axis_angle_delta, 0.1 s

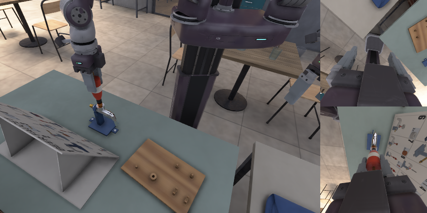R 212 -526 228, 0 0 -100, 95 -30 0, 38. L 406 83 309, 0 0 -100, 0 -100 0, 94. Base. Camera 689 -393 583, -70 15 -70, 14 99 7

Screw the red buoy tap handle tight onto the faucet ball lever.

right position: 0.0 0.0 0.0; rotation: 0.00 0.00 -1.00 30.0; gripper: 0.0
left position: 0.0 0.0 0.0; rotation: -0.76 0.64 0.01 0.1
base: 0.0 0.0 0.0
